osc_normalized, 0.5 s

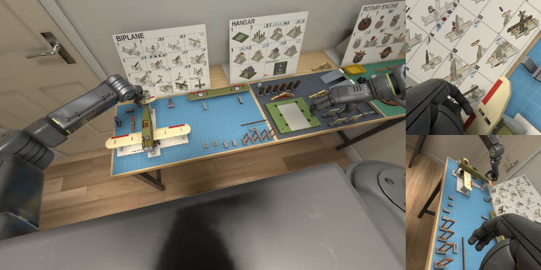R 301 -450 1045, 0 0 -100, 50 87 0, 50, tips 13 8 104, 20 70 105, 5 70 105, -8 34 55, -18 33 50. L 628 167 894, 2 10 -99, -99 14 -1, 18, tips 13 -18 91, 14 -59 92, 6 -37 57, -8 -35 50, -18 -34 46. Base. Head -12 62. Camera 116 -15 1424, 46 -10 -88, -22 -98 0

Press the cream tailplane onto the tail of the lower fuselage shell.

[0.000, 0.000, 0.000, 0.000, 0.000, 0.000, -0.25, 0.000, 0.000, 0.000, 0.000, 0.000, 0.000, 0.000, 0.000, 0.000, 0.000, 0.000, 0.000, 0.000, 0.000, 0.000, -0.005, 0.000, -0.005, 0.013, -0.009, 0.008, 0.65, 0.000, 0.000, 0.000, 0.000, 0.000, 0.000, 0.000, 0.000, 0.000, 0.000, 0.000, 0.000, 0.000, 0.000, 0.000, 0.000, 0.000, 0.000, 0.000, 0.000]
